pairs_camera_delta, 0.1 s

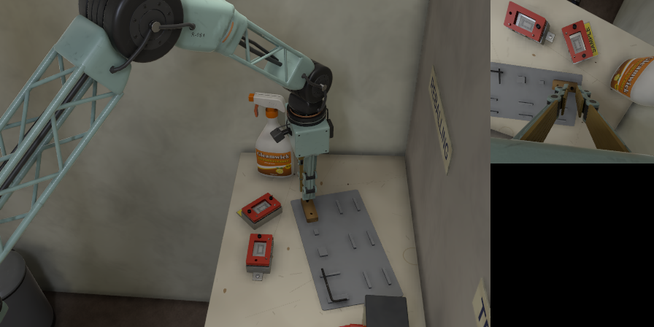R 161 63 1377, 9 73 68, -15 -66 74, 20. Camera 1059, -9 -73 -67

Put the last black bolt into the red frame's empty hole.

position x=+1 y=+5 z=+5
